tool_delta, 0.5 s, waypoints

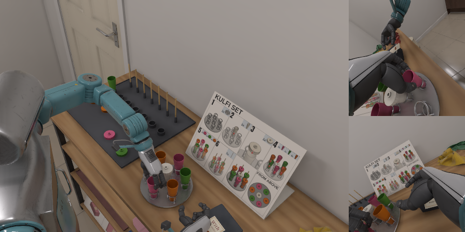R 63 940 606, -18 34 92, 98 0 19, 29, tips 15 16 124, 15 77 125, 6 43 74. L -72 979 735, 0 100 -1, -66 1 75, 35, tips 15 -21 124, 21 -70 125, 4 -71 125. Base. Camera 1083, 0 67 74, 100 -1 0

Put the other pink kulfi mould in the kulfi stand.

R500500500500500500499t501501500i500500500m500500500 L500500500500500500515t500506500i500491500m500492500
